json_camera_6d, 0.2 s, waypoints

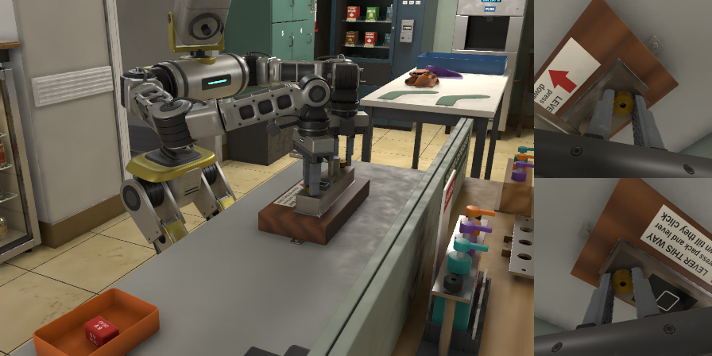R 96 19 1093, 0 94 34, -32 -32 89, 22. L 187 -43 1261, 0 94 34, 100 -3 8, 22. Base. Camera 493, 0 -94 -34
{"right": {"position": [0.096, 0.019, 1.093], "rotation": [-0.949, 0.107, -0.297, -0.316, -0.323, 0.892], "gripper": 0.022}, "left": {"position": [0.187, -0.043, 1.261], "rotation": [-0.086, -0.336, 0.938, 0.996, -0.032, 0.080], "gripper": 0.022}, "base": [0.000, 0.000, 0.000]}

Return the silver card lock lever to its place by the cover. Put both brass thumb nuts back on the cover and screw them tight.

{"right": {"position": [0.097, 0.019, 1.093], "rotation": [-0.808, 0.201, -0.554, -0.590, -0.274, 0.760], "gripper": 0.033}, "left": {"position": [0.187, -0.043, 1.261], "rotation": [-0.378, -0.313, 0.871, 0.926, -0.132, 0.354], "gripper": 0.033}, "base": [0.000, 0.000, 0.000]}
